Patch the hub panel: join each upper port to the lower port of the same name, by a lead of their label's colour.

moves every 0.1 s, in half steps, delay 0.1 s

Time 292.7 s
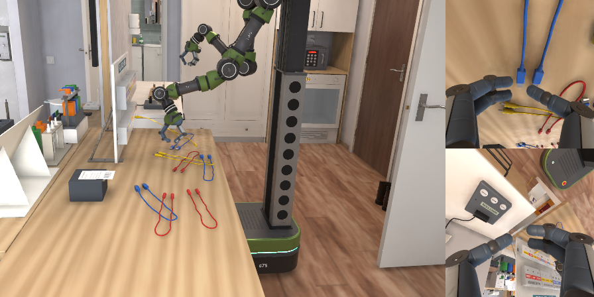C518 R453575880481594471584500445020t500481629i512518631m488519631e542570854 L448649715497598478598498478018t500518629i512482630m488482630e512560740

L503536502t500501500i500500501m500500501
L502526501499500502500t500501501i500501500m500501500
L503518499
L504512501
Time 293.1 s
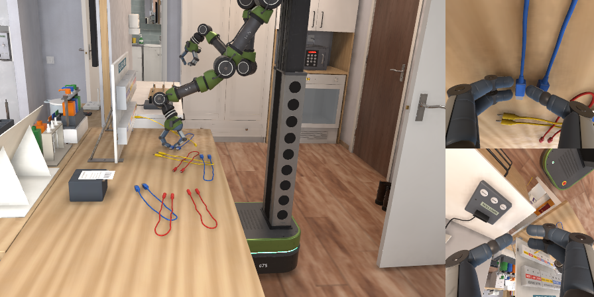C518 R452575880481594471584500445020t500481629i512518631m488519631e542570854 L448655716497597478598498478017t500517629i512483630m488483631e508557740

hold
Lt500501501
Li500499502
hold
hold
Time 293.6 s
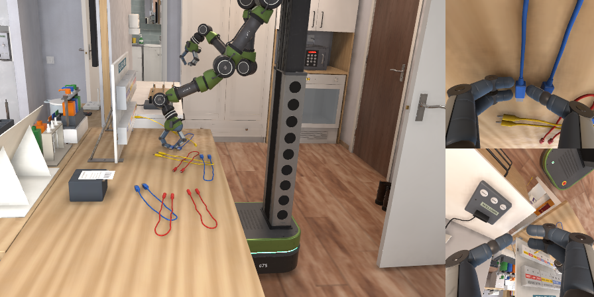C518 R453575880481594471584500445020t500481629i512518631m488519631e542570854 L448655716496597478598499478017t500518629i512484629m488483631e507557740

Lt500496501i500503502m500505500
hold
Lt500495500i500504501m500505500
Lt500499500i500499501m500501500
Lt500496497i500502499m500503498
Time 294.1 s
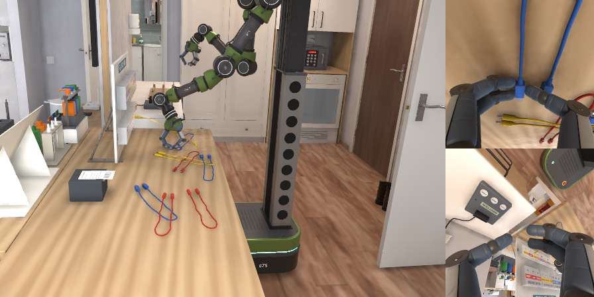C518 R453575880481594471584500445020t500481629i512518631m488519631e542570854 L448655716496597478598499478012t500515630i512486630m488487631e507557740

Lt500492495i500505498m500505497
Lt500490494i500507498m500507496
Lt500491495
L506500499
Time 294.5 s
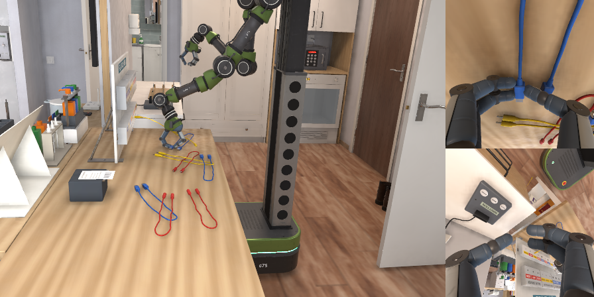C518 R452575880481594471584500445020t500481629i512518631m488519631e542570854 L448655716496597478598499478009t500513628i512486629m488487630e507557740

L506490499
L504482501m500507496
L503472499
L502466501t500495498i500505498m500505498
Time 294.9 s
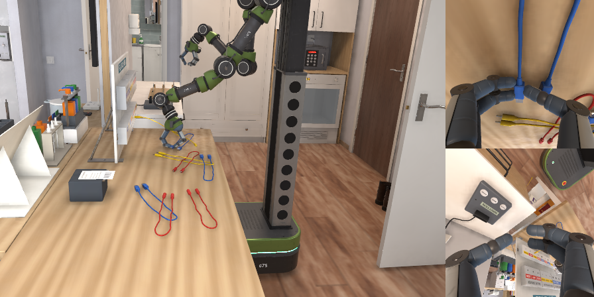C518 R452575880481594471584500445020t500481629i512518631m488519631e542570854 L449655716496597478598499478009t500513628i512486630m488487630e509558740

L503462499
L503462499
L503466499
L503474499
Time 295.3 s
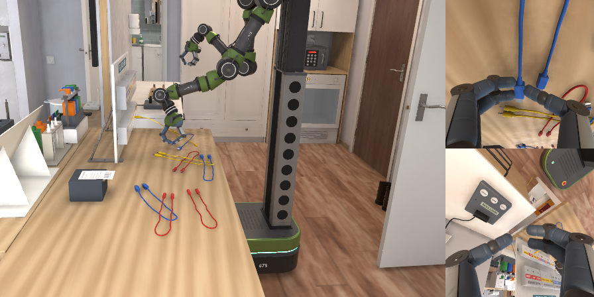C518 R453575880481594471584500445020t500481629i512518631m488519631e542570854 L449649716496597478598499478010t500514629i512486630m488487630e512560740

L500480500
L503486499
L503492499
hold
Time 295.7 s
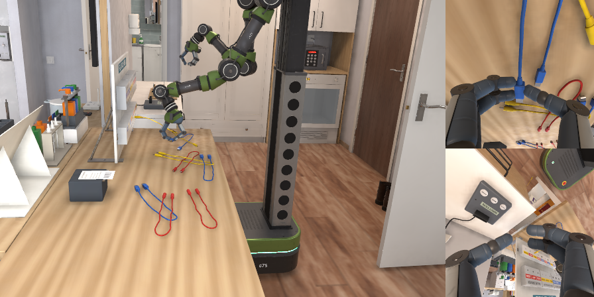C518 R453575880481594471584500445020t500481629i512518631m488519631e542570854 L448646716496597478598499478010t500514629i512486630m488487630e514561740

hold
L487480508500508507500t500494497i500506497m500506497
L472462517499520512500t500491494i500508495m500509495
L459448525503542507500t500490494i500509495
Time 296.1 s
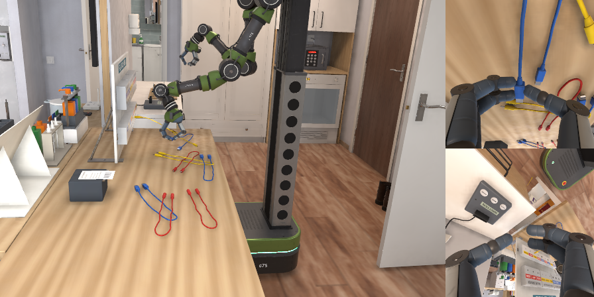C518 R452575880481594471584500445020t500481629i512518631m488519631e542570854 L448644716494597478597500476010t500514629i512486630m488487630e515561741

L455446528504560498500m500509495
L452452528503574495500t500490495
L453458526502580497500
L456466526504584501500
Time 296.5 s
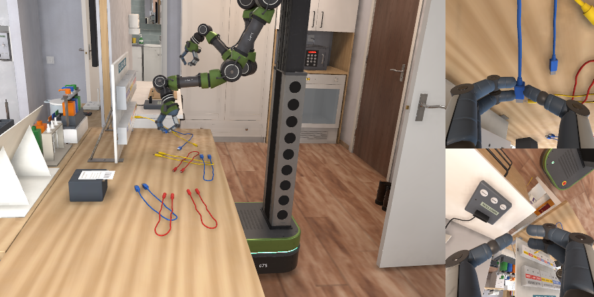C518 R453575880481594471584500445020t500481629i512518631m488519631e542570854 L440636721487598483585502447009t500513628i512486629m488487630e516562743

L457470524504586501500
L457474524506586502500
L452474525506586502500
L444478525506584499500
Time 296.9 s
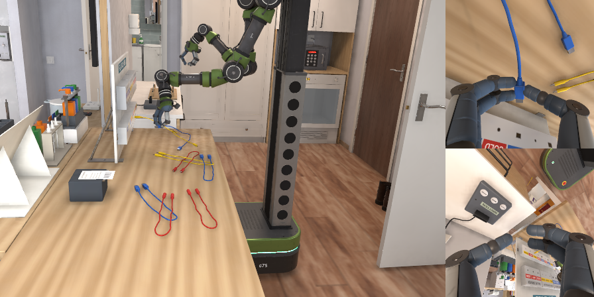C518 R453575880481594471584500445020t500481629i512518631m488519631e542570854 L432632725481598493551504414009t500513628i512486629m488487630e519563744

L434482523506582499500
L421488517503566499500
L415494512503546499500
L425500505502526501500i500510495m500510495
